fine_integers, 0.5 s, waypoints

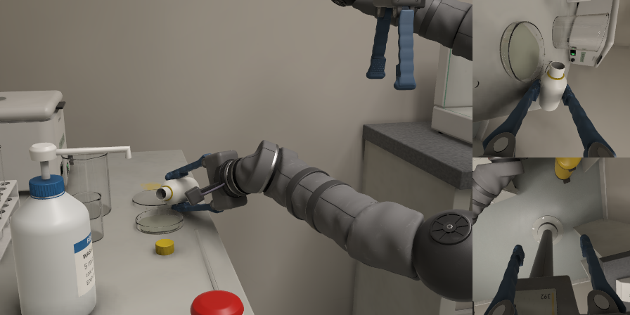R 327 -94 270, 0 0 -100, 7 -100 0, 124. L 704 -150 41, 67 -64 -37, 21 -32 92, 43. Camera 600 792 384, -1 -96 -28, -100 1 0
32693,-9377,26964,-31380,-1036,15,12400,70364,-14977,4136,18739,7020,5868,4313

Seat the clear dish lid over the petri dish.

32698,-9376,26966,-31379,-1038,13,12400,70290,-14957,4197,19075,6411,6262,3362
